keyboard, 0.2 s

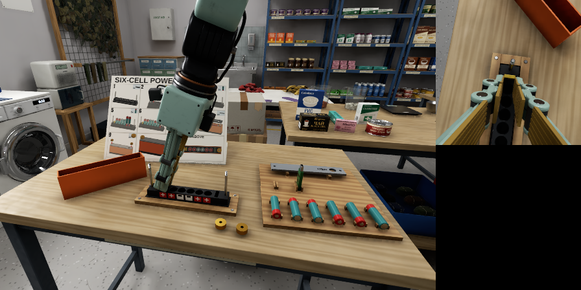R -131 306 490, -34 94 6, 19 0 98, 17. Base. Camera 363, 0 40 92, 100 -1 0

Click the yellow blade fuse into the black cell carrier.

> z13
